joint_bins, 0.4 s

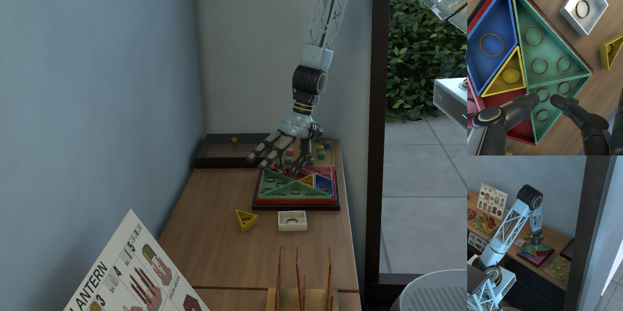R joints 23 40 21 126 -62 2 23, 644 3 885, 28 17 -95, 82 47 33, 16, tips 0 -21 176, 30 120 162, 0 18 178, -30 124 157. Torso joints 570. Base. Camera 762 1536 1551, 3 -93 -37, -100 0 -6

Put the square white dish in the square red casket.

75 120 88 132 154 116 152 26 128 128 128 128 130 126 128 128 128 128 128 128 128 128 128 128
